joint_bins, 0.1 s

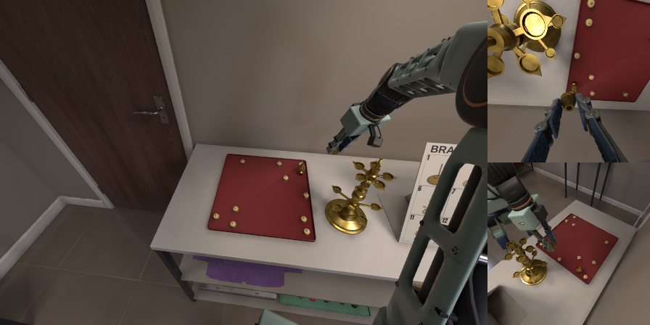R joints -4 26 -2 93 18 45 -47, 617 77 270, 28 21 -94, -61 79 0, 29. Torso joints 407. Camera -4 166 727, 66 27 -70, 38 -93 0

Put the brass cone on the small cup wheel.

131 119 125 132 128 132 130 0 128
